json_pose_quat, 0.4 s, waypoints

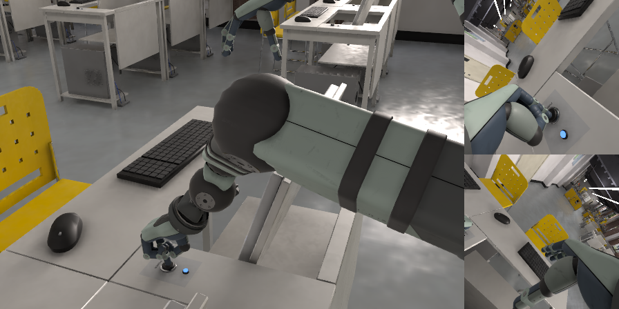R 515 -225 1089, 0 0 -100, 100 0 0, 81, tips 13 -10 103, 18 89 104, 3 90 105, -11 90 102. L 585 6 768, 1 0 -100, -100 -1 -1, 0, tips 18 -37 67, 15 -39 104, 5 -37 63, -9 -34 56. Camera 238 559 1293, 33 -83 -44, -93 -37 0
{"right": {"position": [0.515, -0.225, 1.089], "rotation": [0.001, -0.707, -0.707, 0.000], "gripper": 0.081, "thumb": [0.013, -0.010, 0.103], "index": [0.018, 0.089, 0.104], "middle": [0.003, 0.090, 0.105], "ring": [-0.011, 0.090, 0.102]}, "left": {"position": [0.585, 0.006, 0.768], "rotation": [0.001, -0.709, 0.705, -0.003], "gripper": 0.000, "thumb": [0.018, -0.037, 0.067], "index": [0.015, -0.039, 0.104], "middle": [0.005, -0.037, 0.063], "ring": [-0.009, -0.034, 0.056]}}

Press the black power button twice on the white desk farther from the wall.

{"right": {"rotation": [0.000, -0.707, -0.707, 0.000]}, "left": {"position": [0.584, 0.005, 0.777], "rotation": [-0.002, -0.708, 0.706, 0.000], "thumb": [0.018, -0.038, 0.068], "index": [0.014, -0.042, 0.105], "ring": [-0.009, -0.034, 0.055]}}
